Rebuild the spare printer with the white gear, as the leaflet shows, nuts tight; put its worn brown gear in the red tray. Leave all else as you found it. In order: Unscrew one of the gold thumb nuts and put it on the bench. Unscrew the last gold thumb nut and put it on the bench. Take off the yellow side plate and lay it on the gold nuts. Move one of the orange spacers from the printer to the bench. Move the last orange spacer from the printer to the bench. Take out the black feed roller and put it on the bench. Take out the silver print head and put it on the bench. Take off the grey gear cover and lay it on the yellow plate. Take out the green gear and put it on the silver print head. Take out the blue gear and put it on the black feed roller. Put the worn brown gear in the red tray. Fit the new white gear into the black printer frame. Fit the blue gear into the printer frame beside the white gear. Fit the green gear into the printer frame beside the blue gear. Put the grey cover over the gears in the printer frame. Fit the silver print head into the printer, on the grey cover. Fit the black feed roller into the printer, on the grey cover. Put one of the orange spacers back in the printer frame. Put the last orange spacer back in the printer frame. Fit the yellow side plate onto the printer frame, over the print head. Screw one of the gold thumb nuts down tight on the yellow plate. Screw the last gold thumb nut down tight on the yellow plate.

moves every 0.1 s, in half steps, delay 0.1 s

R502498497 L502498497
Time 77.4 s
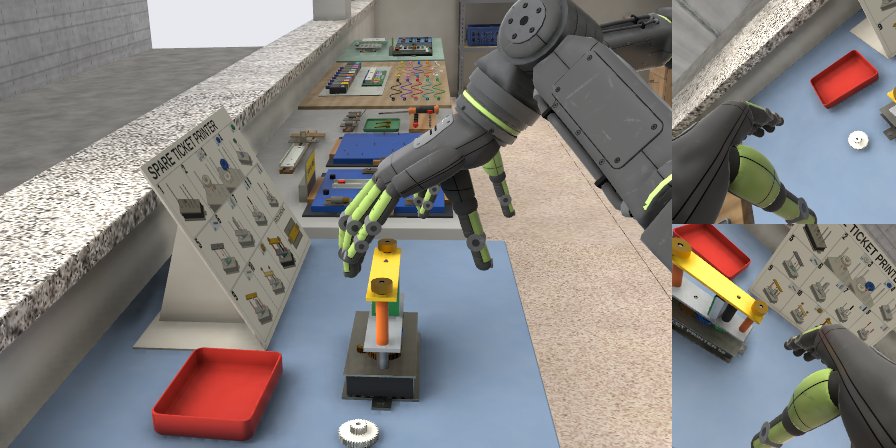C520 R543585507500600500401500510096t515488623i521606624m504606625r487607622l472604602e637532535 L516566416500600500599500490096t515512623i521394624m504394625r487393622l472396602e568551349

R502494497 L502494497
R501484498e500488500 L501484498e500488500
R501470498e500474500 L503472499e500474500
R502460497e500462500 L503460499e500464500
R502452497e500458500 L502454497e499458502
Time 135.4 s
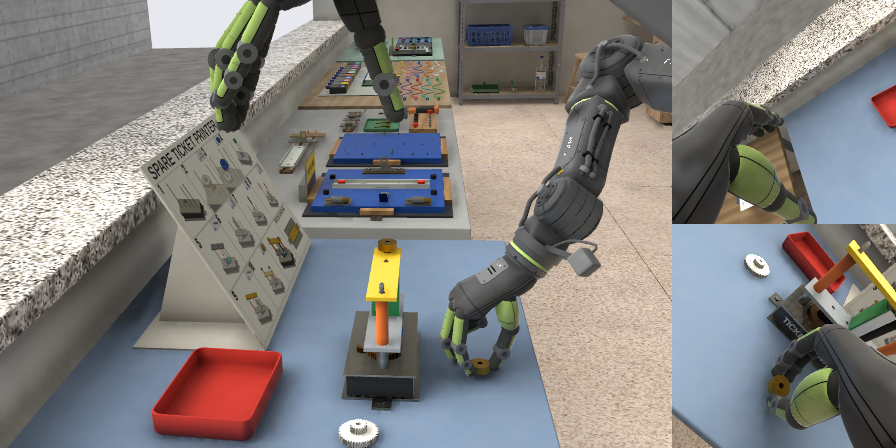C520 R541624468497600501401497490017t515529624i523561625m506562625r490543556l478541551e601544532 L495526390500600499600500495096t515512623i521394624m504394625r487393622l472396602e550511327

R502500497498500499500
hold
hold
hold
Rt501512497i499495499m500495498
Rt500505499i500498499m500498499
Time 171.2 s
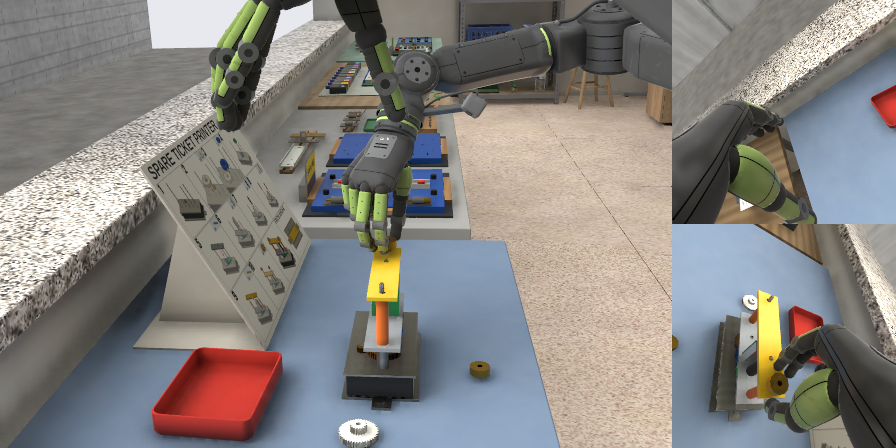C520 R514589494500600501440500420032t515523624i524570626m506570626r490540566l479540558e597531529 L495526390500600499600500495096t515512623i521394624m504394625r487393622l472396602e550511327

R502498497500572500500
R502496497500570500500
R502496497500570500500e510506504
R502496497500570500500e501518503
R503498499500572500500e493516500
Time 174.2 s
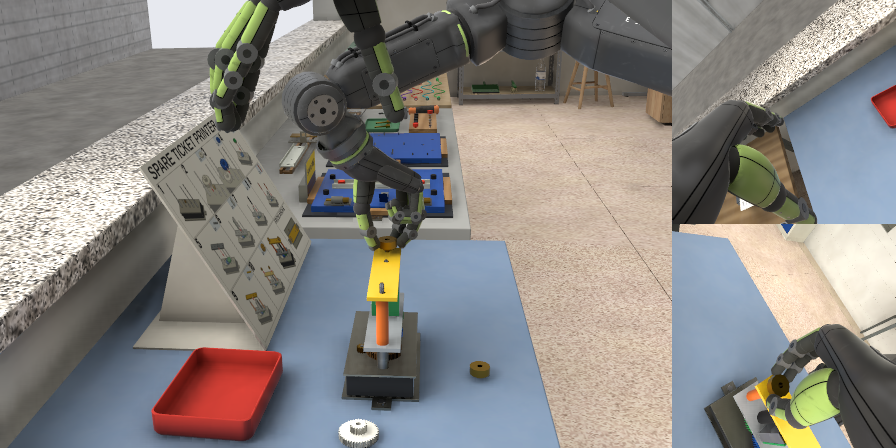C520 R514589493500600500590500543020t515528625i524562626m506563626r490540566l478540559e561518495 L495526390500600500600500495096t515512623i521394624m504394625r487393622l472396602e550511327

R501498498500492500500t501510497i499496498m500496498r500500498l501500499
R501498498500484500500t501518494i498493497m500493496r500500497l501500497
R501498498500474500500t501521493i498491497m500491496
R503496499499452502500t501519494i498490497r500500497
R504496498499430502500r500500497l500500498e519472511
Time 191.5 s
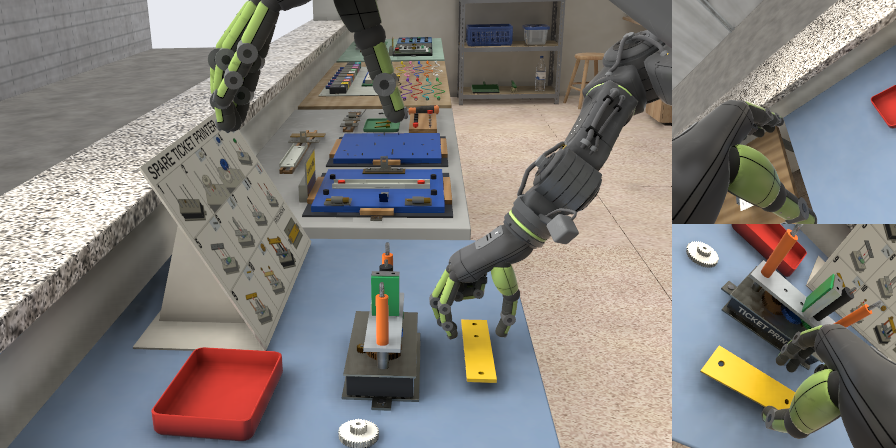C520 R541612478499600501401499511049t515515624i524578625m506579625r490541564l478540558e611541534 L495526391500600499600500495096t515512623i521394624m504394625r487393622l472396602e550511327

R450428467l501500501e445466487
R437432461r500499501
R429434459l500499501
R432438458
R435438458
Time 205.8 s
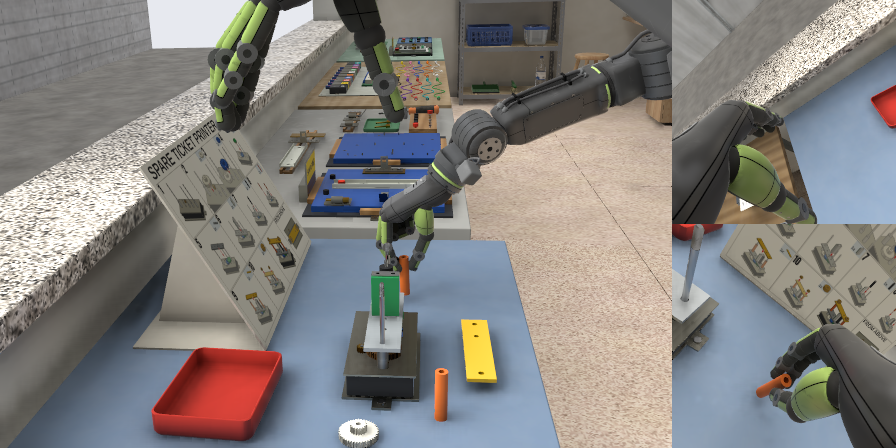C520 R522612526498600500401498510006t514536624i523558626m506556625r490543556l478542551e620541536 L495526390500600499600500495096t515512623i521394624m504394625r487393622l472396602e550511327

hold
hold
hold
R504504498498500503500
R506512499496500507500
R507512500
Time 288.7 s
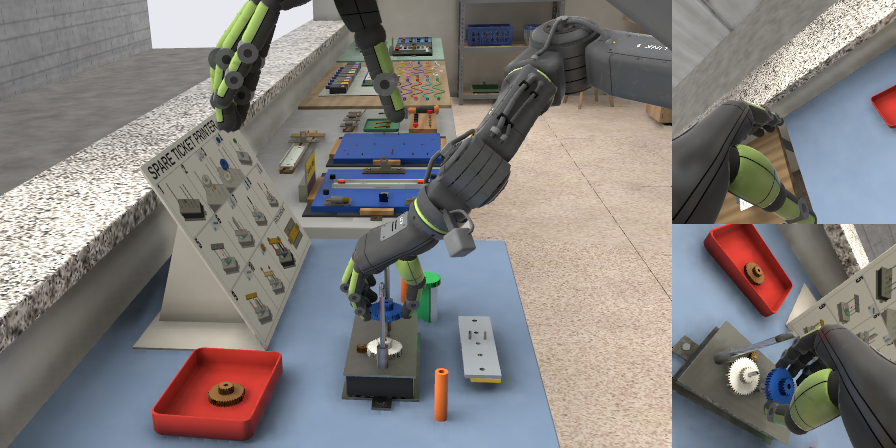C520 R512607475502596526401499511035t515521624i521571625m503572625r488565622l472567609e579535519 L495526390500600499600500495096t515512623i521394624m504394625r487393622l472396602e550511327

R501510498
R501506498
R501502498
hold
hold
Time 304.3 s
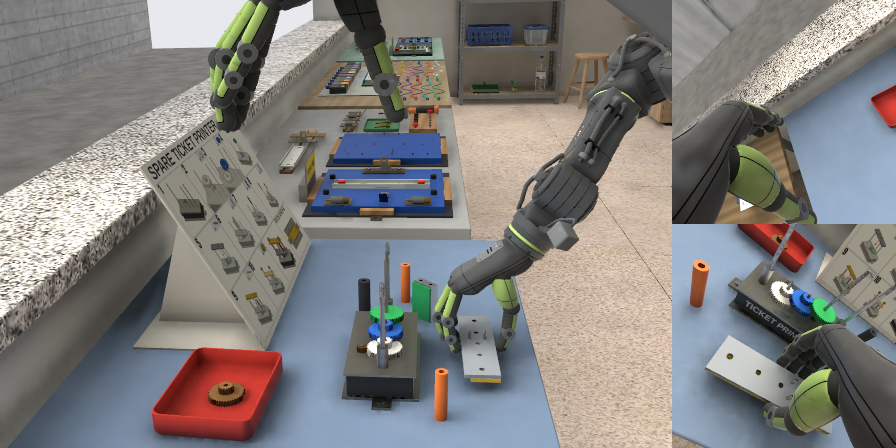C520 R543621479498600492400499510043t515518624i521576626m504576625r488576622l473577609e613542535 L495526390500600499600500495096t515512623i521394624m504394625r487393622l472396602e550511327

Rt500499500i500498500m500498500r500495500l500494500
Rt500507499i499497499l500498500
Rt501517497i499494498m500498499
R501494498t501524495i499490498m500496499r500498499
R501476498t501522495r500497499
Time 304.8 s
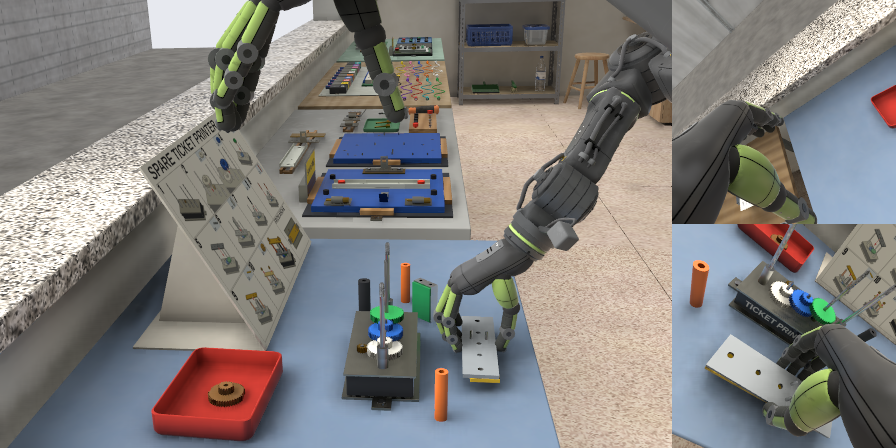C520 R543621479499600492400499510040t516519624i521574625m504574625r488573622l472571609e613542535 L495526390500600499600500495096t515512623i521394624m504394625r487393622l472396602e550511327

R501456498i500488498m500493498l500499500
R489436498i500487497
R474422496t500520495
R456420494
R443422493
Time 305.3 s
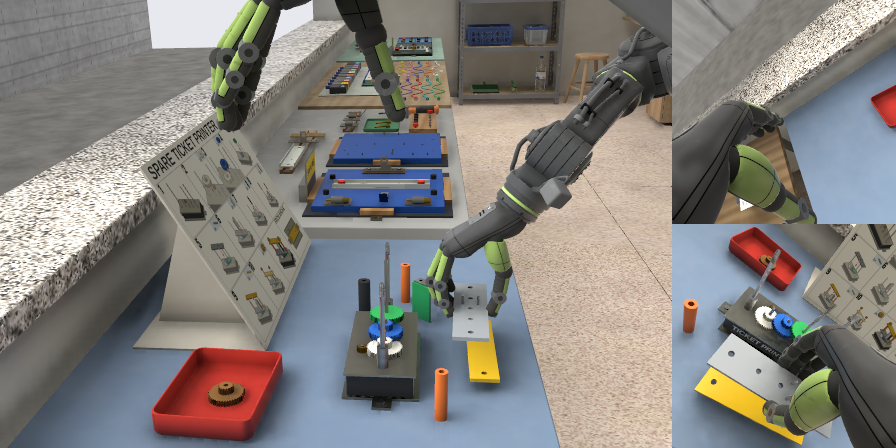C520 R539606478498600492400499510039t516520624i521574625m504573625r487573622l472571609e615540535 L495526390500600499600500495096t515512623i521394624m504394625r487393622l472396602e550511327

R436424494
R433426494501502503500
R433426494
R436430494t499521495i500488498
R443454493e455474482
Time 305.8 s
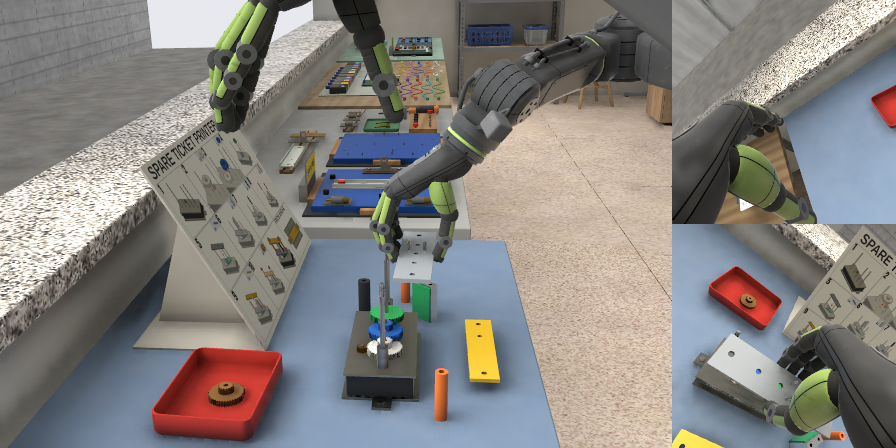C520 R520586477498600492401499510039t516520624i521574625m504573625r487573622l472571609e603534532 L495526390500600499600500495096t515512623i521394624m504394625r487393622l472396602e550511327

R454486495500502500500e461484483
R476512497e477498491
R494526499e489504495
R503520499
hold
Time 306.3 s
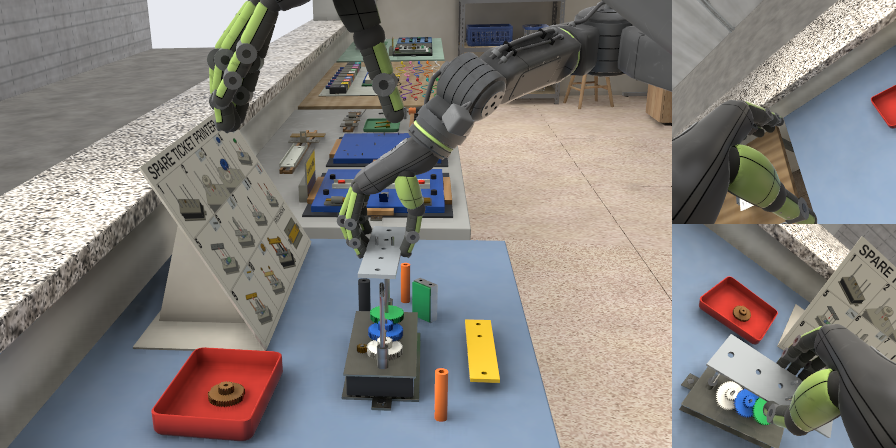C520 R512587477498600492401499511039t515520624i521574625m504573625r487573622l472571609e595531529 L495526391500600499600500495096t515512623i521394624m504394625r487393622l472396602e550511327

hold
hold
R502504497500494500500
R500512496498490499500
R501512498498492499500
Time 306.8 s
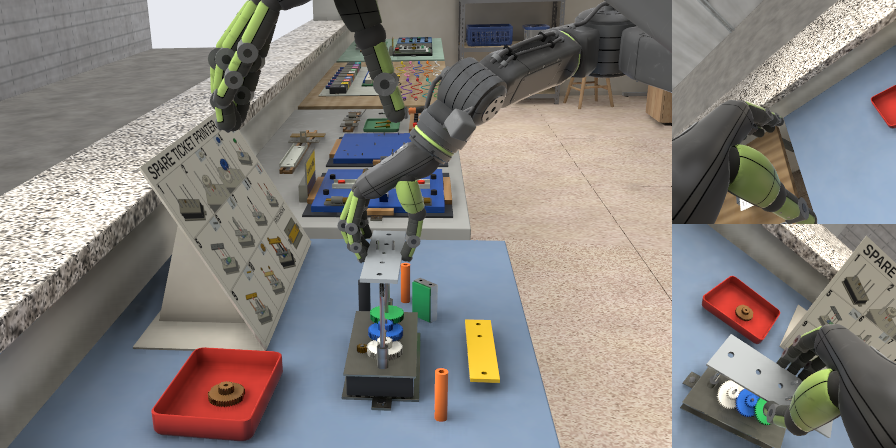C520 R512588476498600492400499508039t515520624i521574625m504573625r487573622l472571609e596532529 L495526390500600499600500495096t515512623i521394624m504394625r487393622l472396602e550511327

R503510499
hold
R502500497
hold
hold
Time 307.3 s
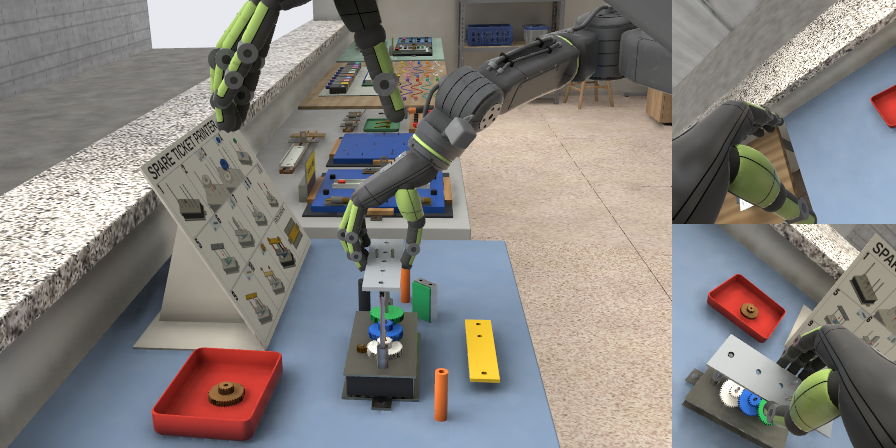C520 R512590476499600491400499506039t515520624i521574625m504573625r487573622l472571609e596533529 L495526390500600499600500495096t515512623i521394624m504394625r487393622l472396602e550511327

R503512499t498521495
R503530499
R503540499
R502542497
R502542497
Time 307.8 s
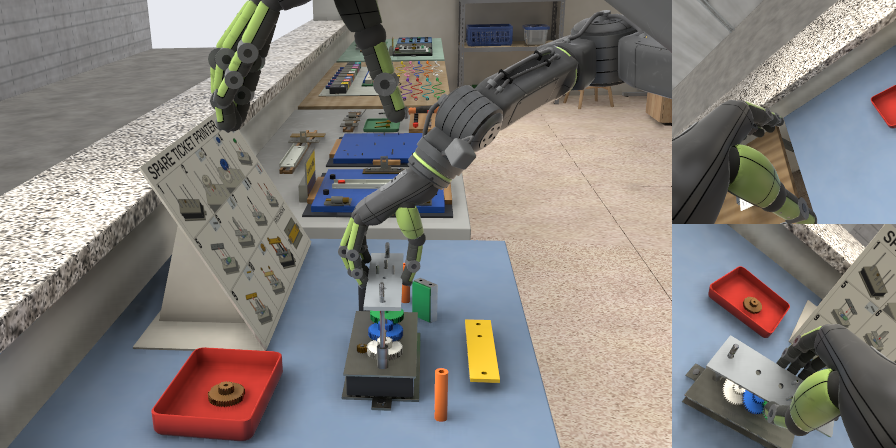C520 R512597477499600491400500506039t514520624i521574625m504573625r487573622l472571609e595535529 L495526390500600499600500495096t515512623i521394624m504394625r487393622l472396602e550511327

R502540497500500500500
R501540498
R501536498
R501526498
R503514499
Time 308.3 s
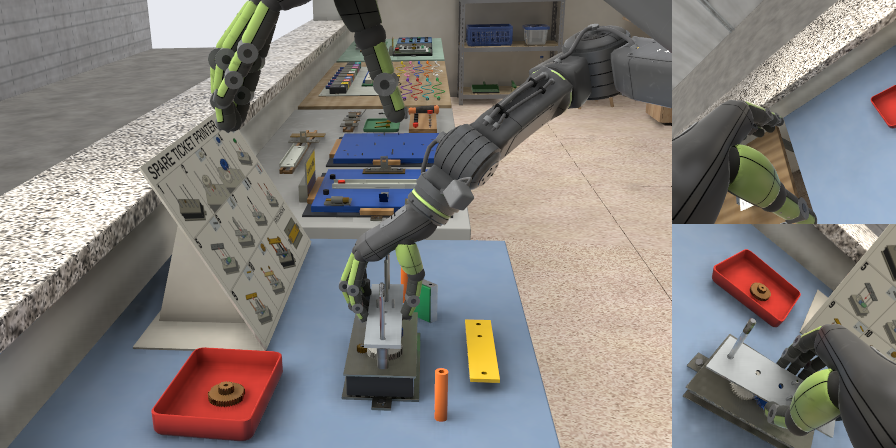C520 R512609476499600491400500506039t514520624i521574625m504573625r487573622l472571609e593539528 L495526390500600499600500495096t515512623i521394624m504394625r487393622l472396602e550511327

R504504498
R502500497
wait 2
Rt500516497i500491499m500496500r500497499
Rt500505499i500497500m500499500r500499500
Rt500499500i500501500m500501500r500501500l500501500
Rt500497500i500503500m500503500r500503500l500504500
Rt500495500i500505500m500505500r500505500l500506500
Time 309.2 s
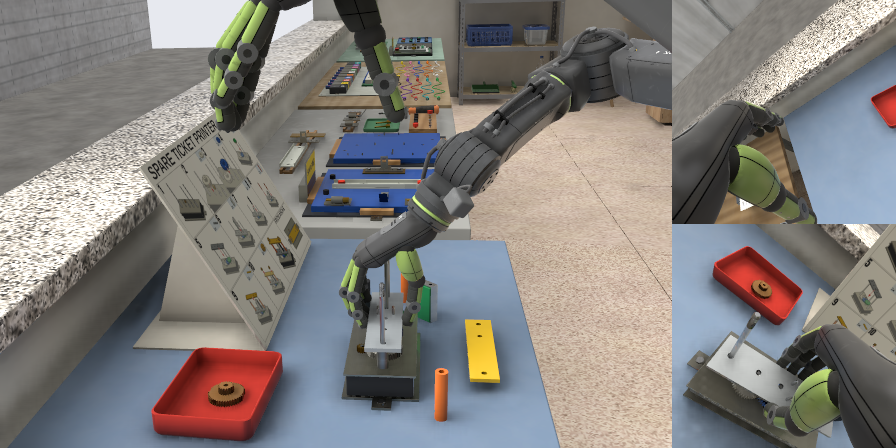C520 R512610476499600491400500506042t514518624i521575626m504575625r487574622l472571609e592540528 L495526390500600499600500495096t515512623i521394624m504394625r487393622l472396602e550511327

R503498499t500494500i500507500m500507500r500508500l500511500
Ri500504500m500504500r500506500l500509500
Rt501498500
R501494498
R501482498e498488499 Le499502502
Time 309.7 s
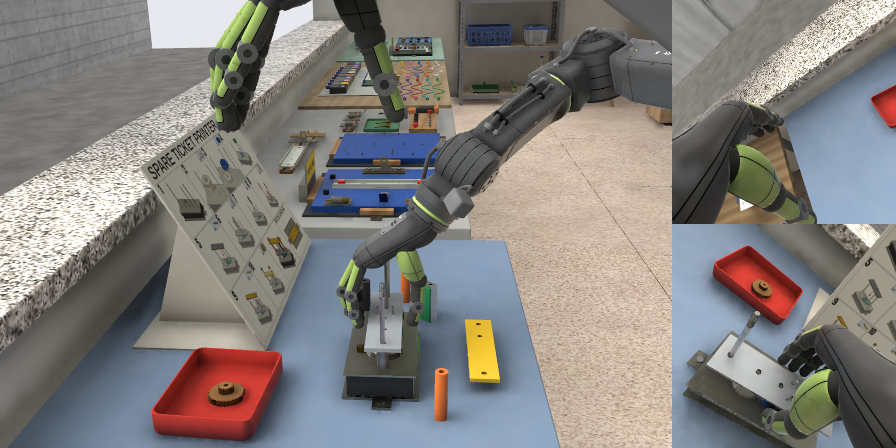C520 R512610476499600491400500506054t515512624i521581626m503581625r487582622l472583609e592540528 L495526390500600499600500495096t515512623i521394624m504394625r487393622l472396602e550511327

R501466498
R502446497
R504432498
R501428498
R501434498
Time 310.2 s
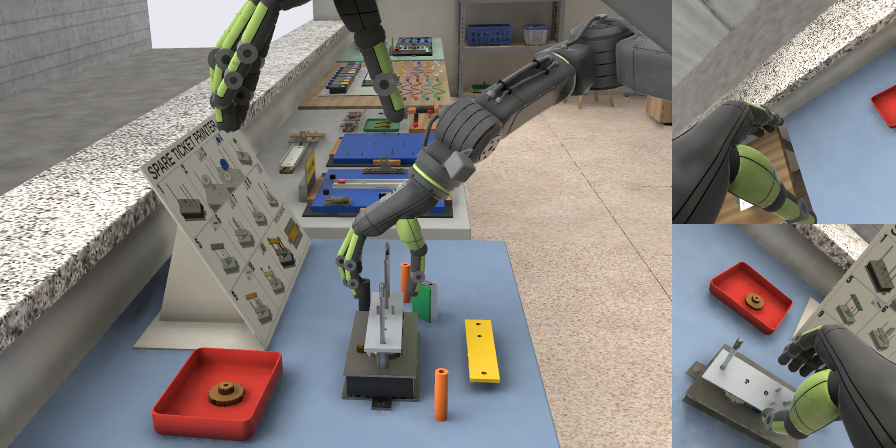C520 R512598476499600491400499506053t515512624i521581626m503581625r487582622l472583609e594536529 L495526390500600499600500495096t515512623i521394624m504394625r487393622l472396602e550512327

R501446498
R502462497
R501480498
hold
hold
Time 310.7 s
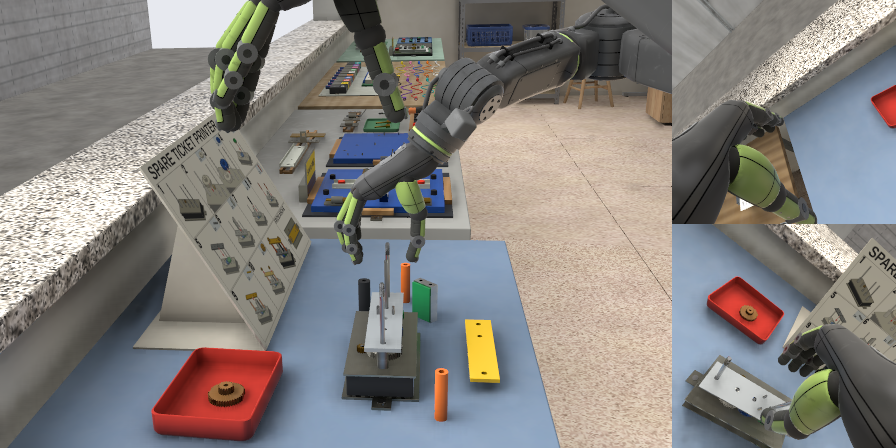C520 R512588477499600491400500506053t515512624i521581626m503581625r487582622l472583609e596533529 L495526390500600499600500495096t515512623i521394624m504394625r487393622l472396602e550512327

hold
Ri500501500
Rt500495501i499507501m501489495r500494498l500499500
Rt500486501i497516501m501471479r501476488l502484499
Rt500479499i495521498m502465460r502460465l506462484
Rt500481498i495517497m502476457r503466451l507458462
Rm501490474r502483461l504474456
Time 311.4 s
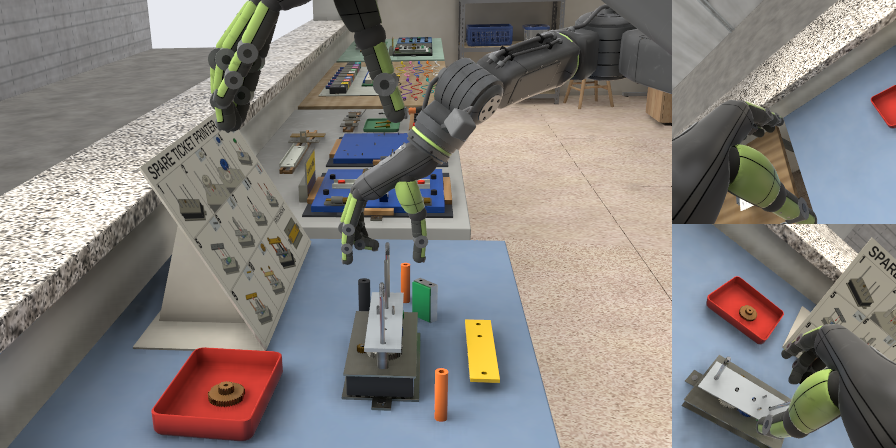C520 R512588477499600491400500506060t515500625i518596626m505553605r488557609l475565607e596533529 L495526390500600499600500495096t515512623i521394624m504394625r487393622l472396602e550512327

Rl500494469
Rm500500495l500501486
Rr500501496l500501494
R502484497t500511502i500489502l501500497
R504462498e501482498
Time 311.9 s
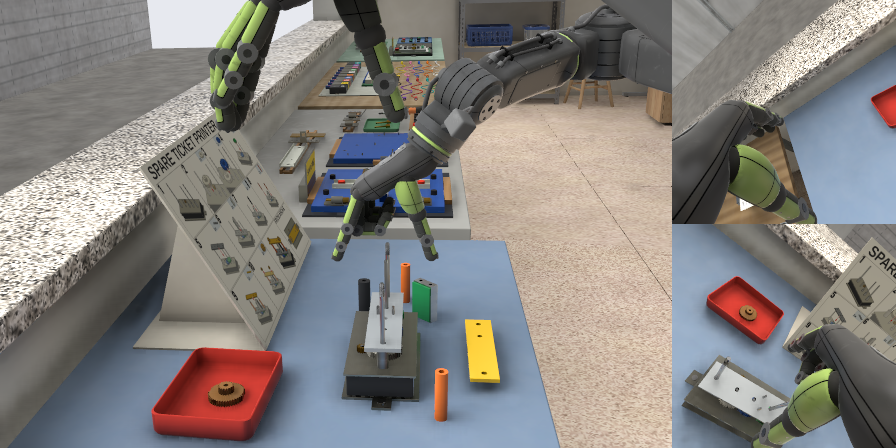C520 R512588477499600491400500506072t515488623i515606624m506544575r490540569l478539561e596533529 L495526390500600499600500495096t515512623i521394624m504394625r487393622l472396602e550512327

R512458515503512499500t500514501i500487501r500500499
R525474543504534500500t500510500i500489500
R538502568506550499500t500509499i500489499
R542528580506558499500t500509500i500489500
R543546583507562497500t500510500i500495500
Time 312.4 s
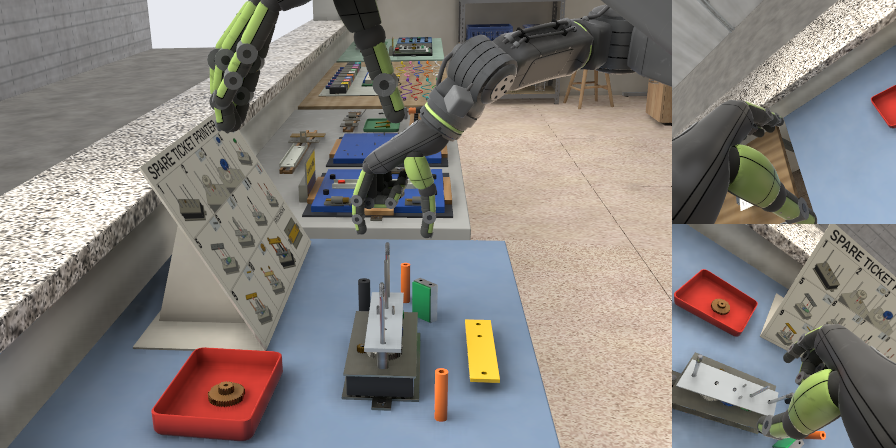C520 R517582486498600494404500528045t515505625i515586625m506544574r490540566l479539560e601531531 L495526390500600500600500495096t515512623i521394624m504394625r487393622l472396602e550511327

R543550583508562495500t500504500i500495500
R541550574507558497500t500502500
R535552561505548496500t500502500
R524554541505532496500t500503500i500495500r500500499
R512554522504516498500t500502500i500499500e490502496
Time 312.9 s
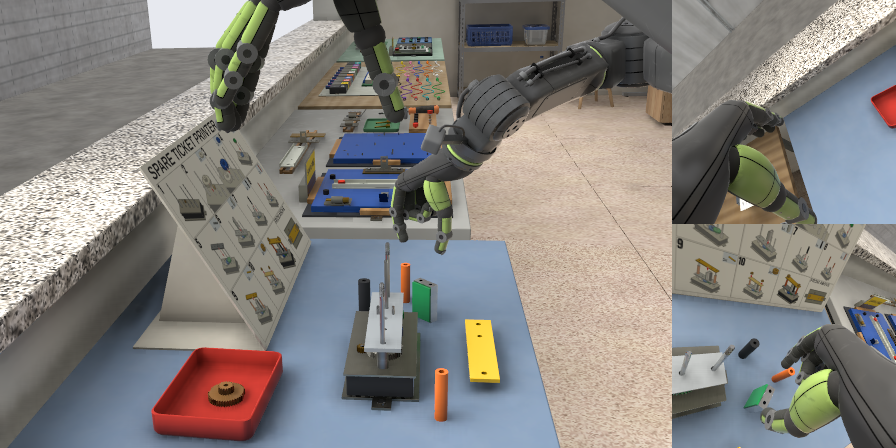C520 R528598508499600500435500576032t515514625i515578625m506544574r490540566l479539560e607537533 L495526390500600499600500495096t515512623i521394624m504394625r487393622l472396602e550512327

R506550506t500506499i500493499m500500499l500500499
R501544498500502500500t500500499i500502500m501500500l500499500
R502532497t500499500
Rm500500501l500500501
hold
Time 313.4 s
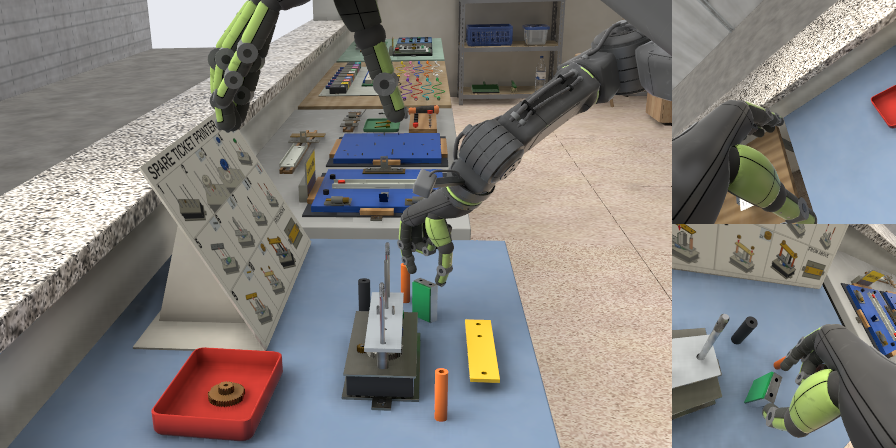C520 R529610510500600500439500579030t515516624i515577625m507544574r490540566l479539559e605538533 L495526390500600499600500495096t515512623i521394624m504394625r487393622l472396602e550512327

hold
R501510498500496500500
R501522498502494501500
R501524498
R501516498
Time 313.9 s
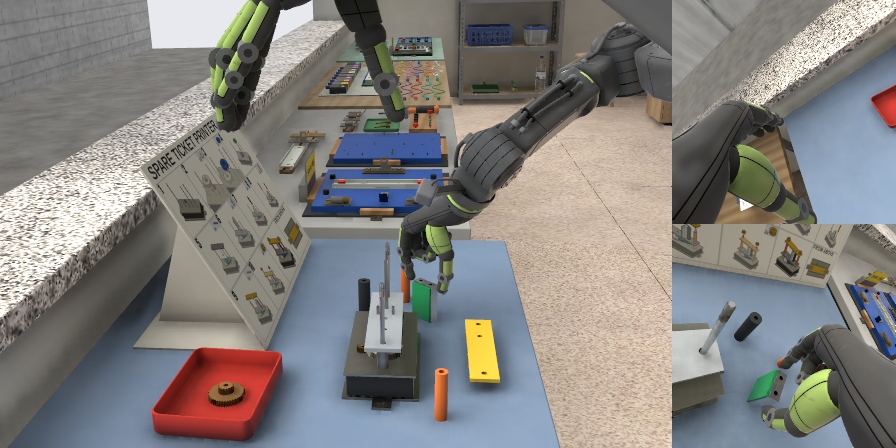C520 R529612510500600501437499577031t515515625i515578625m506544575r490540566l479539560e604539533 L495526390500600499600500495096t515512623i521394624m504394625r487393622l472396602e550512327

R502508497
hold
hold
hold
Rt500506500i500495500
hold
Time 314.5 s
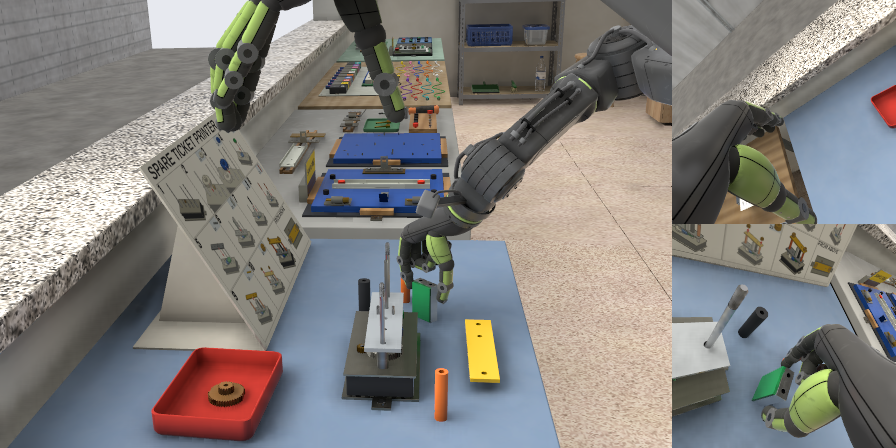C520 R529615510499600501436499577030t515516625i515577625m506544575r490540566l479539560e604540532 L495526390500600499600500495096t515512623i521394624m504394625r487393622l472396602e550512327

Rt500506500
Rt500505500i500496500
Rt500504500i500496500
Rt500504500i500496500
Rt500505500i499500500
Rt500504499i500496499m500500499l500500499
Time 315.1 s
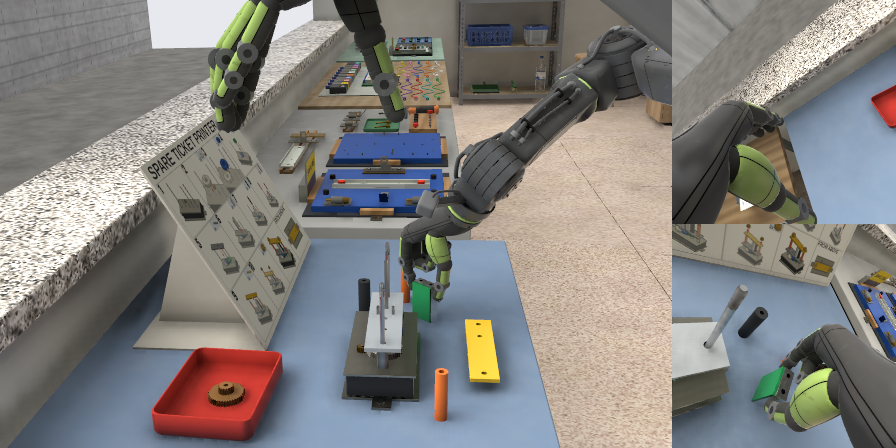C520 R529615510499600501436499577020t515523625i515572625m506544574r490540566l479539560e604540532 L495526390500600499600500495096t515512623i521394624m504394625r487393622l472396602e550512327

Rt501508498i501491498m500500497r500500498l500500497
Rt501512497i502486497r500500497l501500497
R501486498m500500497
R501464498t501513497m500500497r500500497l501501497
R501440498m500500497r500500497
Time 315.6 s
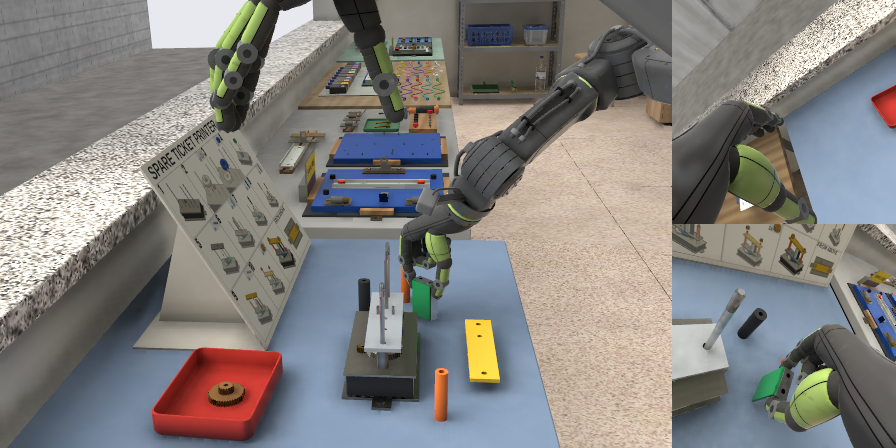C520 R528612510499600501437499577018t515524624i515570625m506544571r490540563l479539556e605539533 L495526391500600499600500495096t515512623i521394624m504394625r487393622l472396602e550512327

R503422499m500500497
R503412499m500500497r500500497l500500498
R502410497
R496414488500492500500i501487497m500500497r500501497l500500498e503480499
R488422474500482500500e495476497
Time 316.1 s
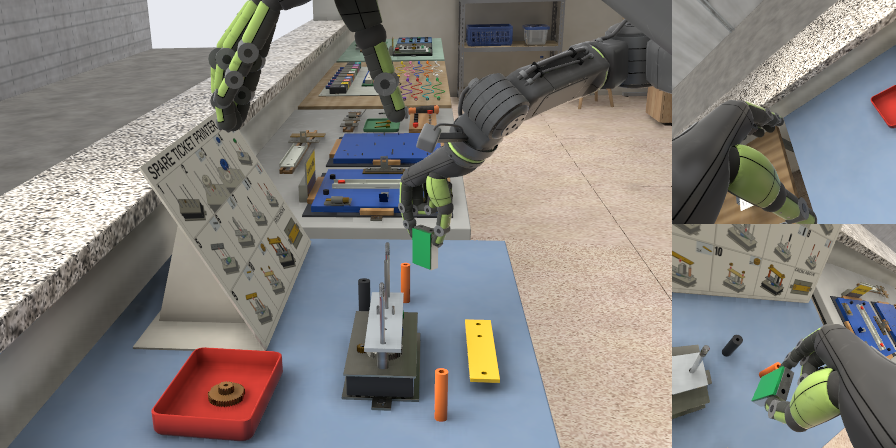C520 R529592510499600501436499577017t515525624i515570625m506544567r490540559l479540553e609537534 L495526390500600499600500495096t515512623i521394624m504394625r487393622l472396602e550512327

R480436460500472500500m500500497l500501498
R478454451500468500500m500501498r499501499
R477462449500466500500
R476468450500464500500
R475468449501464503500m500501499r500501499l500501499
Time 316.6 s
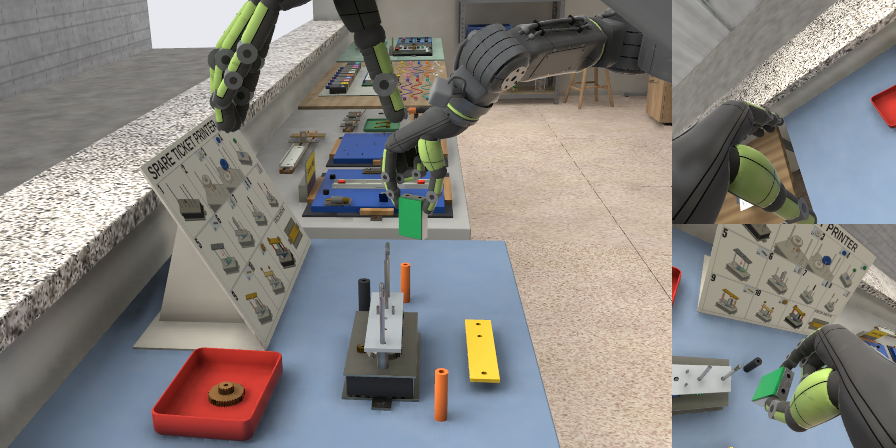C520 R523578499499600501417499556018t515525624i515570625m506545563r490542557l478541551e605531532 L495526390500600499600500495096t515512623i521394624m504394625r487393622l472396602e550512327

R476468448501464503500
R477468449499464502500
R476470450499464502500
R478480451499466502500
R479498454500468500500e476492490
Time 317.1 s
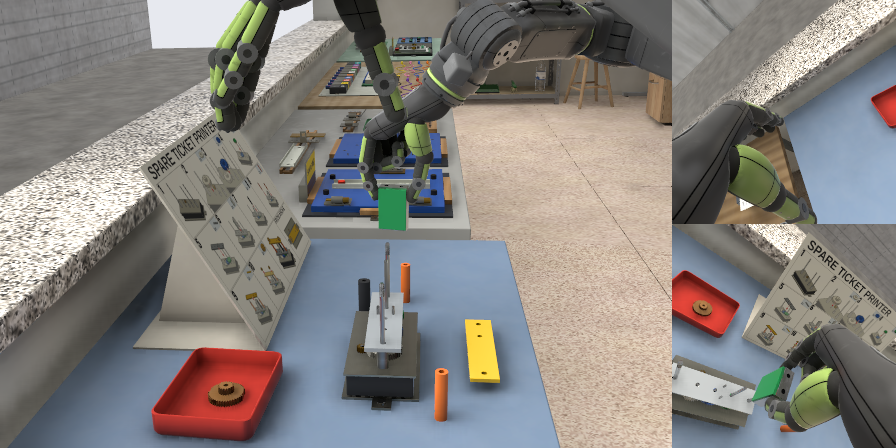C520 R515570484498600501402498521018t515525624i515570625m506545562r490542556l478542551e598528530 L495526390500600499600500495096t515512623i521394624m504394625r487393622l472396602e550512327

R486518466500476500500e480494490
R496538483
R501548494499498502500
R503550499
R503548499
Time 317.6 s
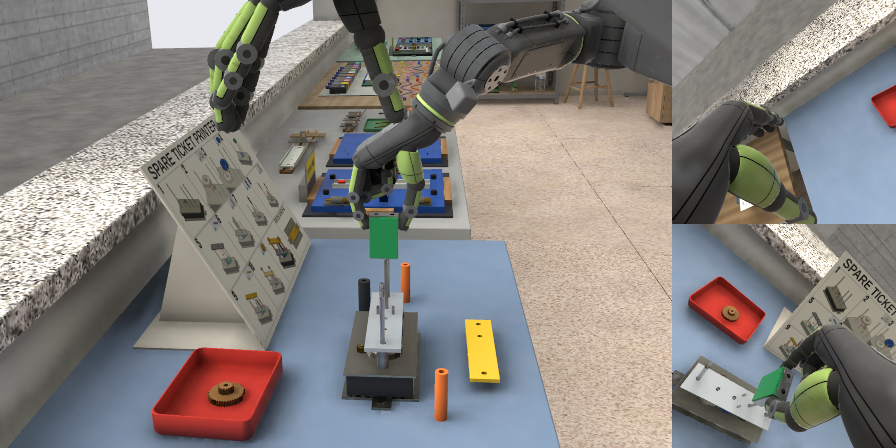C520 R513579479498600500401498510018t515525624i515570625m506545562r490542556l478542551e596529529 L495526390500600499600500495096t515512623i521394624m504394625r487393622l472396602e550512327

R502548497
R502546497t500512497r500501500
R501542498
R503528499
R503510499
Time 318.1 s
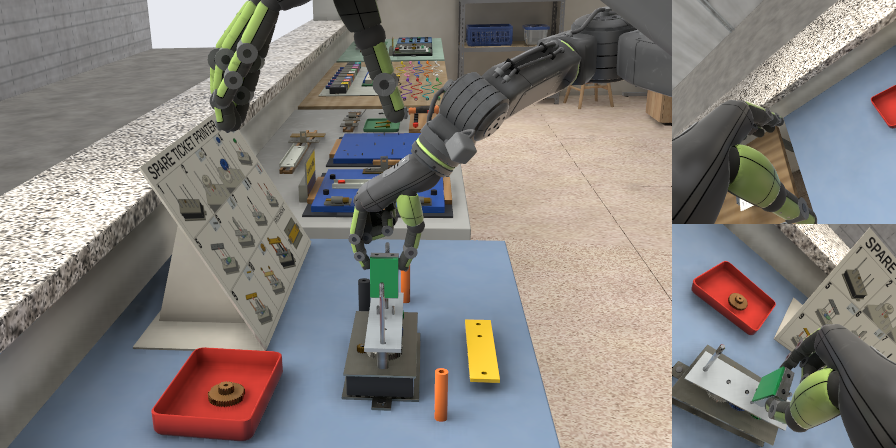C520 R512593480498600500401498510018t515524624i515570625m506545562r490543556l478542550e595534529 L495526390500600499600500495096t515512623i521394624m504394625r487393622l472396602e550512327

hold
hold
R502502497
R502508497501500498500
R502510497
R502506497
